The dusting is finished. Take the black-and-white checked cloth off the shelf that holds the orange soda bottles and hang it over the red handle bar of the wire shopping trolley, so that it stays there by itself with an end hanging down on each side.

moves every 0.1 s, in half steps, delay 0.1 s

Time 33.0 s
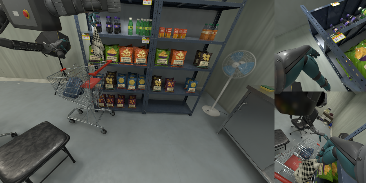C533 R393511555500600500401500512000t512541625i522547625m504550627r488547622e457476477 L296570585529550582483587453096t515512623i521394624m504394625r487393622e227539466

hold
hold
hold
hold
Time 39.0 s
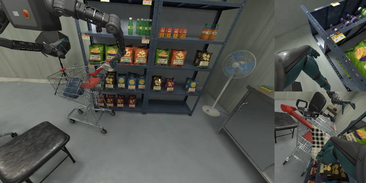C533 R437614548501600500401501512000t512541625i522547625m504550627r488547622e454505485 L296570585529550582483587453096t515512623i521394624m504394625r487393622e227539466

R486402504e513452461
R479398503e510456464
R472400505e507462464
R464402506e505470467
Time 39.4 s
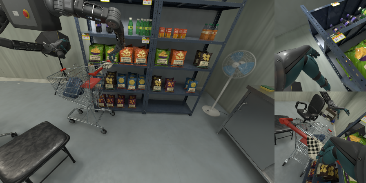C533 R434595548501600500401501512000t512541625i522547625m504550627r488547622e457495477 L296570585529550582483587453096t515512623i521394624m504394625r487393622e227539466

R457404508e503472471
R451406508
R445410509
R443412509
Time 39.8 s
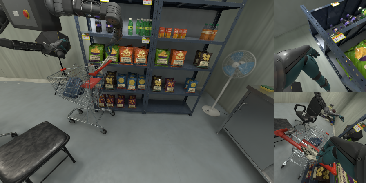C533 R425575550501600500401501512000t512541625i522547625m504550627r488547622e457490470 L296570585529550582483587453096t515512623i521394624m504394625r487393622e227539465

R444412510
R445410509
R447410510
R450410510
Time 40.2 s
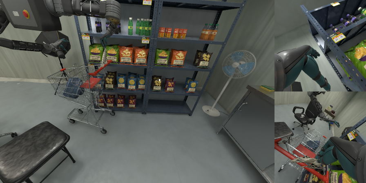C533 R414557552501600500401501512000t512541625i522547624m504551627r488547622e458487468 L296570585529550582483587453096t515512623i521394624m504394625r487393622e227539465

R453408509
R458410506e499480510
R462414504e498478514
R471426507e500478513
